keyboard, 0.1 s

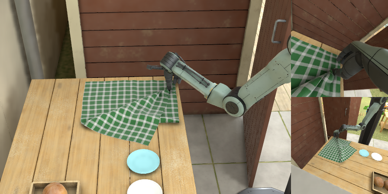R 124 1194 1612, 2 100 7, 27 -7 96, 31, tips 19 30 149, 28 81 150, 5 81 150, -16 82 145. Camera 1225, 0 62 78, 100 0 0

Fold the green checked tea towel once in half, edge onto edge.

> d2 w7 x1 thumb 0 1 0
